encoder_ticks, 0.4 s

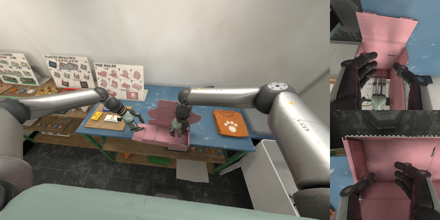R joints 87 15 -109 91 -70 -4 75, 504 -40 895, 1 1 -100, -1 100 1, 43, tips 0 -31 145, 23 30 147, 0 30 147, -23 30 147. L joints 79 56 -103 93 -48 21 -52, 522 209 914, -1 -58 -82, 100 -3 0, 36, tips 0 28 145, 23 -26 146, 0 -26 147, -23 -26 147. Torso joints 816. Base. Head 6 49. Camera 132 10 1539, 65 7 -76, 10 -99 0
3037,2218,813,3080,1254,2007,2902,43,0,-31,145,23,30,147,0,30,147,-23,30,147,2951,2687,878,3110,1506,2291,1453,36,0,28,145,23,-26,146,0,-26,147,-23,-26,147,816,0,0,2048,2116,2605

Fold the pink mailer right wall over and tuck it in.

3019,2206,804,3054,1268,1998,2890,71,0,-45,145,23,44,147,0,44,147,-23,44,147,2953,2554,828,2902,1513,2386,1380,36,0,28,145,23,-26,146,0,-26,147,-23,-26,147,815,0,0,2048,2118,2605
